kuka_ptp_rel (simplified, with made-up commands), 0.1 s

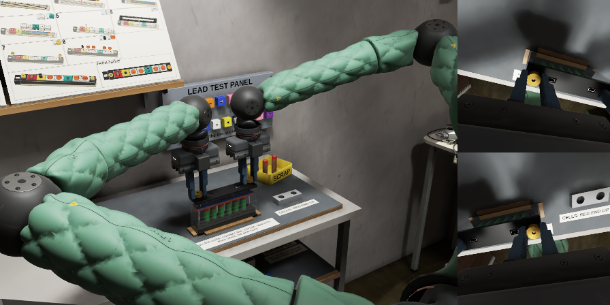R joints 123 33 -119 107 -67 74 73, 735 -97 128, 0 0 -100, -16 -99 0, 22. L joints 105 33 -97 102 102 -89 -119, 761 55 129, 1 0 -100, -12 -99 0, 22. Torso joints 477. Camera -71 626 656, 72 -58 -39, -64 -77 -3

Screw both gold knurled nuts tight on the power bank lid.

R: PTP_REL {A1 1.01, A2 -0.56, A3 -1.44, A4 -0.04, A5 0.99, A6 -1.01, A7 10.69}
R: GRIP(18.0)
L: PTP_REL {A1 -0.73, A2 0.07, A3 0.86, A4 -0.13, A5 -0.29, A6 -0.56, A7 -11.46}
L: GRIP(19.2)
